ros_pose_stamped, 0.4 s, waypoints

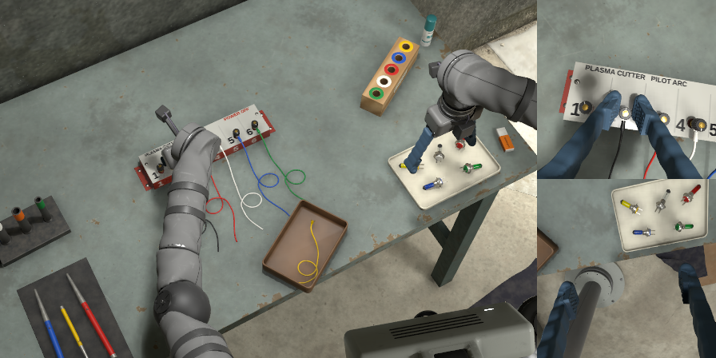R 470 -369 234, 0 0 -100, 0 -100 0, 124. L 804 75 60, 51 2 -86, 4 -100 0, 15. Camera -113 305 1624, 43 -21 -88, -45 -89 0
right_pose: {position: {x: 0.4695, y: -0.3693, z: 0.2339}, orientation: {x: 1.000, y: 0.000, z: 0.000, w: 0.000}}
right_gripper: {position: 0.1240}
left_pose: {position: {x: 0.8040, y: 0.0746, z: 0.0602}, orientation: {x: -0.964, y: -0.017, z: -0.267, w: 0.006}}
left_gripper: {position: 0.0149}

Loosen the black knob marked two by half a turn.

right_pose: {position: {x: 0.4696, y: -0.3695, z: 0.2338}, orientation: {x: 1.000, y: 0.000, z: 0.000, w: 0.000}}
left_pose: {position: {x: 0.8038, y: 0.0748, z: 0.0602}, orientation: {x: -0.946, y: -0.185, z: -0.262, w: 0.052}}
left_gripper: {position: 0.0001}
